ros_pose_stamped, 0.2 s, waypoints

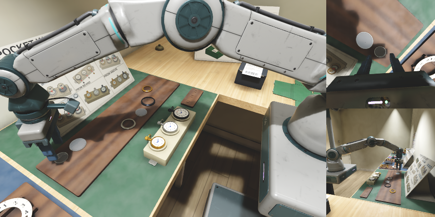R 695 291 56, 0 0 -100, -57 82 0, 47. Base. Camera 300 467 468, 31 -71 -64, -91 -41 2
pose: {position: {x: 0.6954, y: 0.2911, z: 0.0555}, orientation: {x: -0.297, y: 0.955, z: 0.000, w: 0.002}}
gripper: {position: 0.0473}
base: {forward: 0.0000, left: 0.0000, turn_left: 0.000}

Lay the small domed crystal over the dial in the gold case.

pose: {position: {x: 0.6955, y: 0.2903, z: 0.0474}, orientation: {x: -0.301, y: 0.954, z: 0.000, w: 0.002}}
base: {forward: -0.0001, left: 0.0000, turn_left: 0.000}
